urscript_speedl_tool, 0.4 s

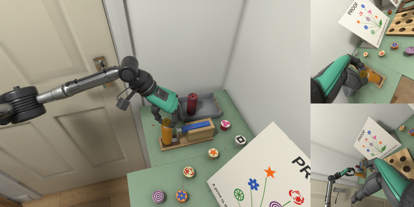R -26 449 -41, -31 -10 94, 91 26 33, 96, tips 15 -12 123, 21 106 124, 4 106 125, -13 107 122, -28 104 102. L -4 542 382, -1 100 2, -95 -2 30, 20, tips 16 -30 124, 24 -65 125, 6 -65 125, -10 -41 58, -21 -40 52. Base. Camera 691, -6 76 65, 100 7 0

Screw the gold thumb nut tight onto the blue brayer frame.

speedl(in_tool([0.000, 0.000, 0.000, 0.00, 0.00, 0.00]), a=5) # right
rq_move(0) # right
set_thumb([0.000, 0.000, 0.000]) # right
set_index([0.000, 0.000, 0.000]) # right
set_middle([0.000, 0.000, 0.000]) # right
set_ring([0.000, 0.000, 0.000]) # right
set_little([0.000, 0.000, 0.000]) # right
speedl(in_tool([-0.005, 0.002, -0.002, 0.00, 0.00, 2.04]), a=5) # left
rq_move(240) # left
set_thumb([-0.002, -0.001, 0.000]) # left
set_index([0.000, 0.000, 0.000]) # left
set_middle([0.000, 0.000, 0.000]) # left
set_ring([-0.001, -0.003, -0.003]) # left
set_little([-0.001, -0.003, -0.003]) # left
set_base([0.000, 0.000, 0.000])
